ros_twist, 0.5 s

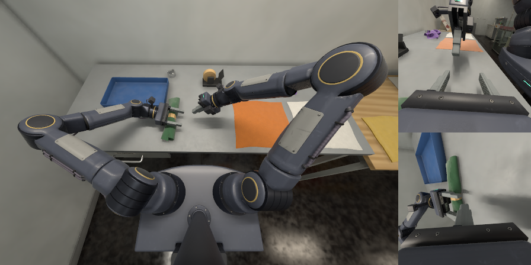R 440 22 934, 7 74 -67, -6 -67 -74, 0. L 417 96 903, -9 -97 -25, -100 9 0, 70. Base. Head 0 63. Camera 36 1 1488, 45 0 -89, 0 -100 0

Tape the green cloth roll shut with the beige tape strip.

right_twist: {linear: {x: 0.000, y: 0.000, z: 0.000}, angular: {x: 0.00, y: 0.00, z: 0.00}}
right_gripper: {position: 0.000}
left_twist: {linear: {x: 0.008, y: 0.068, z: 0.015}, angular: {x: 0.00, y: 0.00, z: 0.00}}
left_gripper: {position: 0.070}
cmd_vel: {linear: {x: 0.000, y: 0.000}, angular: {z: 0.000}}
head: {pan: 0.00, tilt: 0.00}
